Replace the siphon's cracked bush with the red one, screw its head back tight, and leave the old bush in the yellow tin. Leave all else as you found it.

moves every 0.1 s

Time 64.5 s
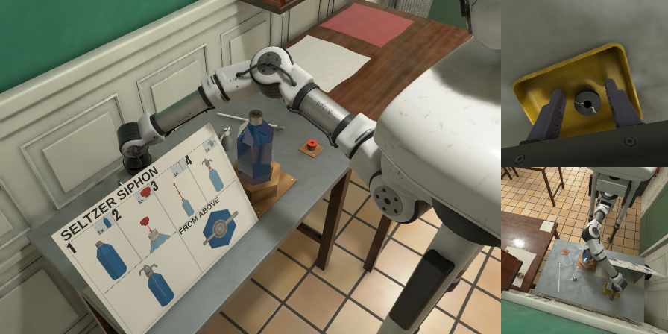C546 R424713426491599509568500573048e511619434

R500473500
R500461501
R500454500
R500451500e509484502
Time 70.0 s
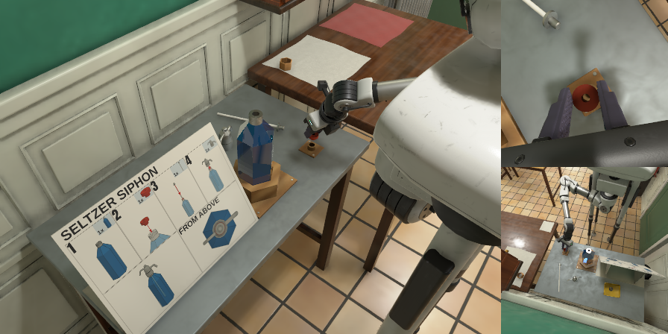C546 R544699478476588541586500551031e638621424

R494446472498487499500e509465476
R489446464498485499500e511481477
R485448459499484500500e510487479
R480450457499484500500e504484485
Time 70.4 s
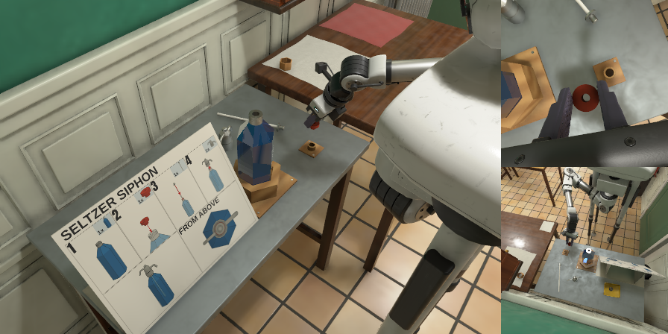C546 R539677464469589534573499568031e641610415

R474453456499485500500e500498499
R467456457499485500500e493504513
R462457461499485501500e485496519
R456459465500485501500e475485525
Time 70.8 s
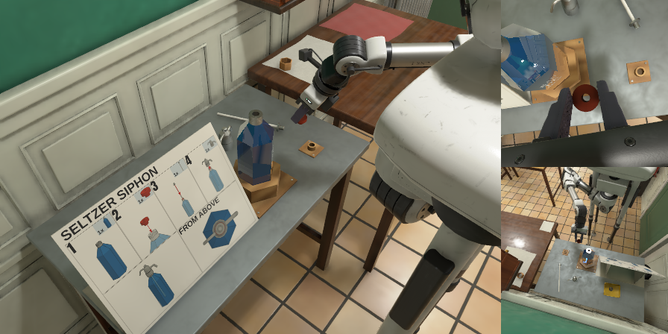C546 R526658447463589527558500582031e638607418

R451461469500485502500e466495537
R453467476500486502500e464500539
R462476485500489502500e468499530
R475485492501493501500
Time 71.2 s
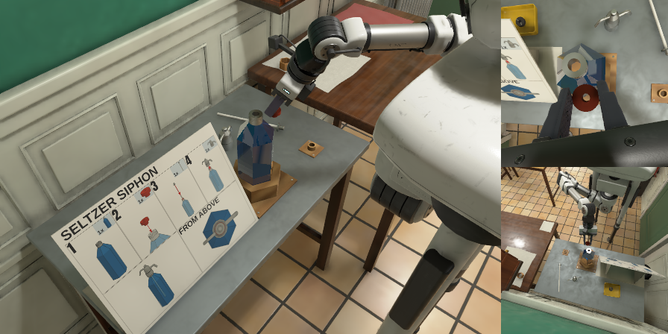C546 R509646438457588520542500591031e625604431

R488493497
hold
hold
hold
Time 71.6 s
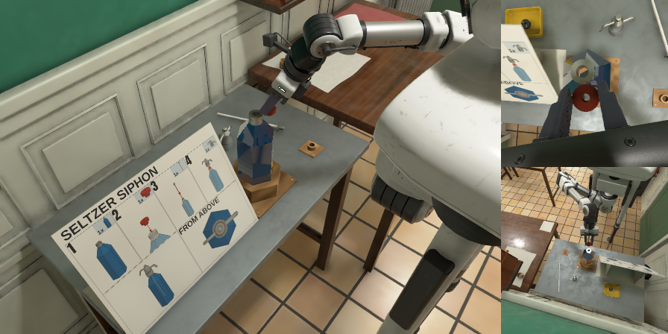C546 R507645438456588520541500591031e622603433

R496500502
R491501504
R483502508e483504515
R479502510e478511521
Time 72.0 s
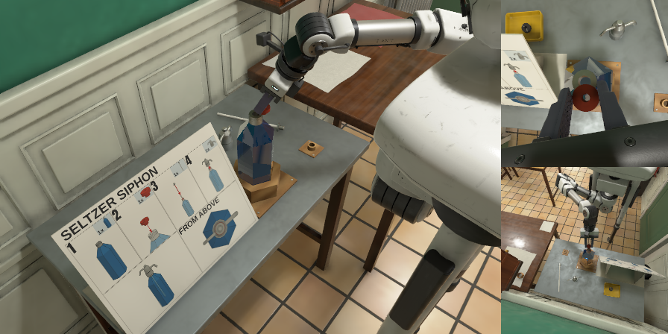C546 R503646440456588520541500591031e619603435

R483504508e482512518
R491505504
R498504501
hold
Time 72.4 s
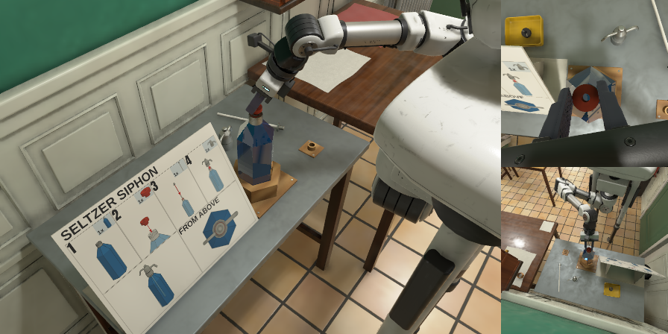C546 R499647442456588520541500591031e613606440

hold
hold
R500501500
R500502500
R500504500
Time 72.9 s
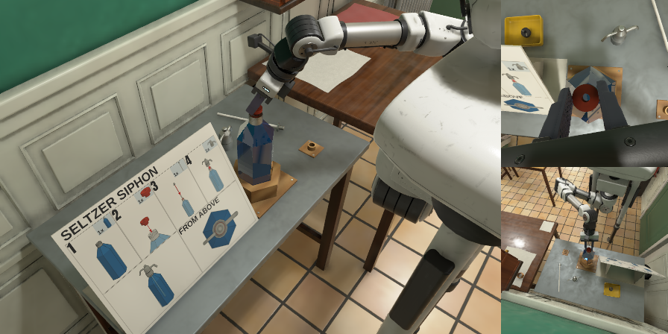C546 R499648442456588520541500591031e614607440

R500505499
R500500500
hold
hold
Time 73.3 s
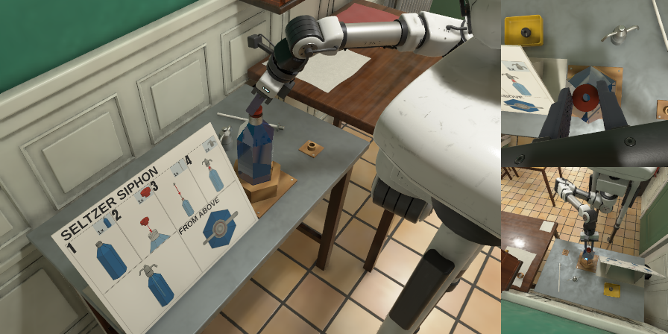C546 R499648442456588520541500591031e614607440

hold
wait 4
R500499500
hold
R500498499
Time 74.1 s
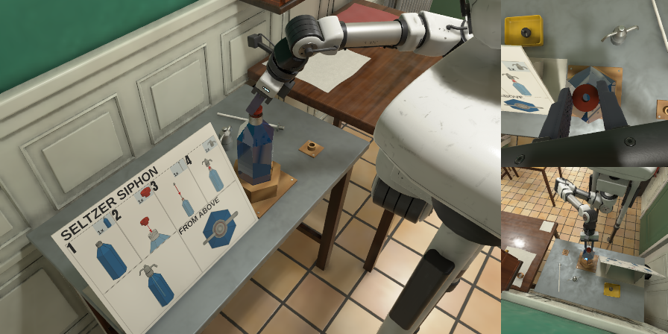C546 R499648442456588520541500591031e614607440

R500500499
R500503500
R500505500
R500505500
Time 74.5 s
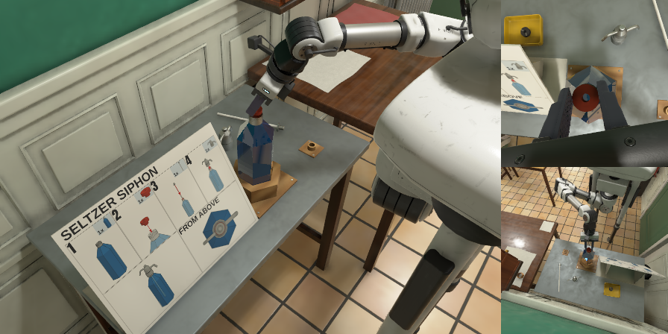C546 R499649442456588520541500591031e614607440

R500505500
R500505500
R500504500
hold
R500502500
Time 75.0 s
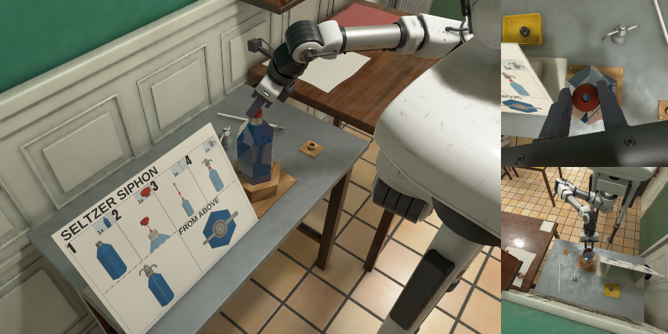C546 R499650442456588520541500591031e614607441

R500500500
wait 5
R500500500500500500517
hold
hold
hold
hold
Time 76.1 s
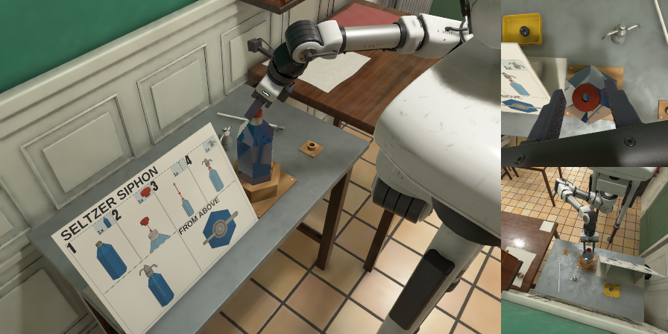C546 R499650442456588520541500591048e614607441

hold
R500495500
R501484501500500501500
R504475508500500502500
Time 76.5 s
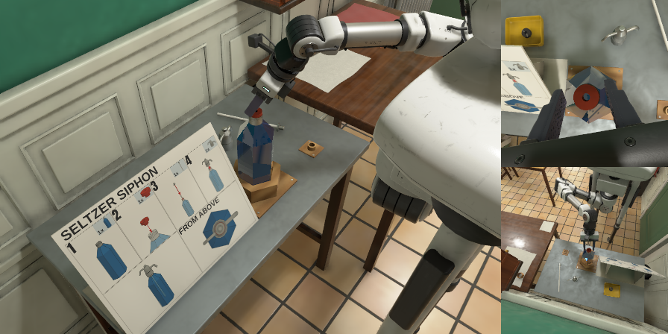C546 R499646442456587520541500591048e614607440

R511474525501499504500
R519485541502499506500
R524505551503499507500
R525524553503499508500
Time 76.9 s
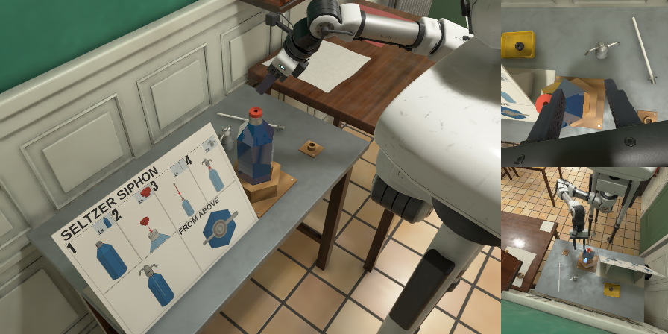C546 R507643459448583522540501592048e623615437

R524537551503499508500
R523544547503499508500
R520549543504499508500
R519552539504499508500
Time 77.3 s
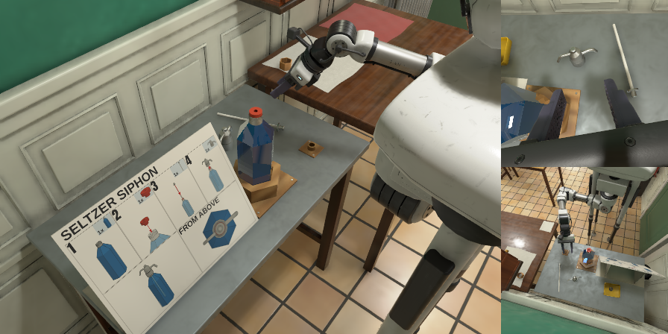C546 R516662478439575524538501592048e633636432

R517554537503499508500
R517555535503499507500
R515556533504499507500
R514557531504499507500
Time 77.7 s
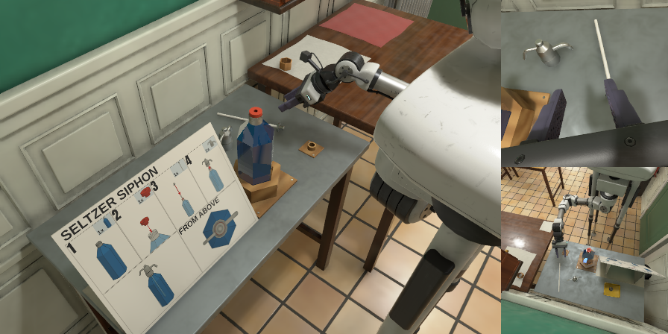C546 R523684492431567527536501593048e636657426

R514558529503499508500
R512555526503499507500
R510545520503500506500
R506530513502500504500
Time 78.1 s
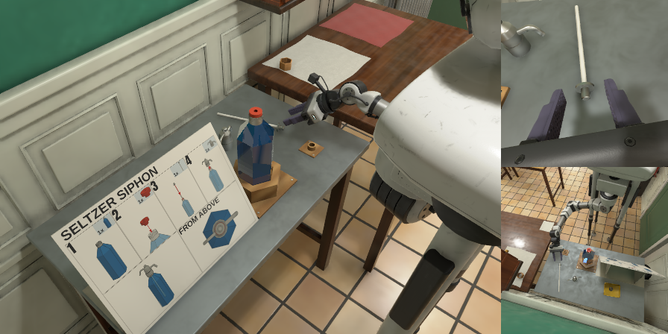C546 R527705501424559528535501594048e633675420

R503515506
hold
hold
hold
R495500497500502500486
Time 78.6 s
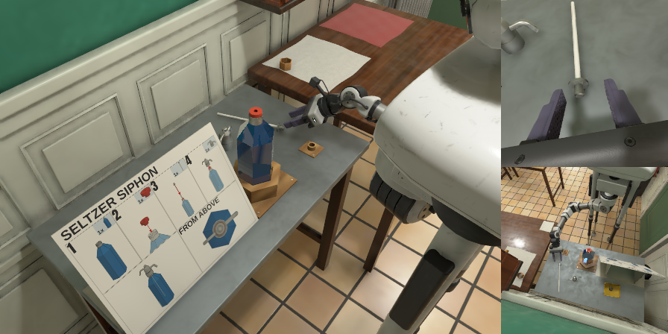C546 R528707502424558528535500594048e633677419

R490502494500503500500
R489508495500503500500
R492513498
R495516501
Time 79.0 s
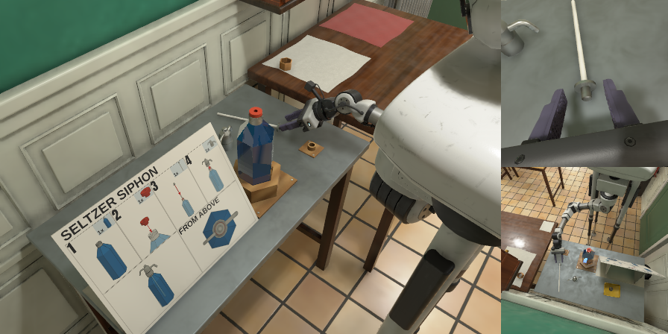C546 R524710501425558531538500592038e632679419

R496515501
R497511501
R498507501
hold
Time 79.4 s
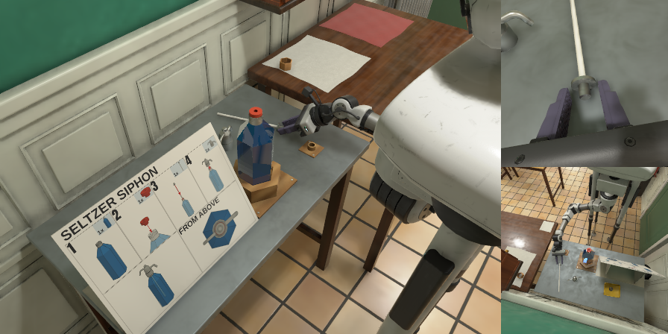C546 R523714501425558531538501592034e630681419

hold
hold
R501500500500500499466
hold
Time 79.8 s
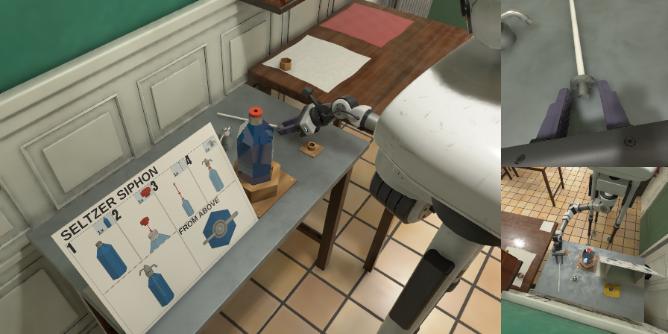C546 R523715501425559531539500592034e630681419

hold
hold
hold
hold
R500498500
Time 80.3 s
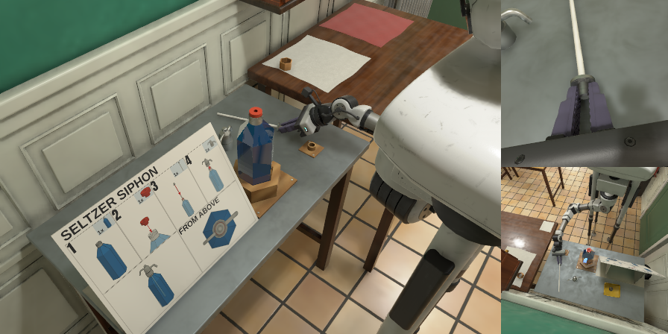C546 R523715501425559531538500592012e630680419

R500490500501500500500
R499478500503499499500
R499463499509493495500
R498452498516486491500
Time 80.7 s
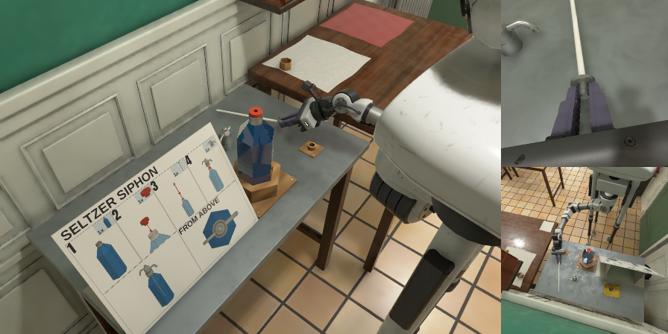C546 R523707501426559532535494593013e632676421

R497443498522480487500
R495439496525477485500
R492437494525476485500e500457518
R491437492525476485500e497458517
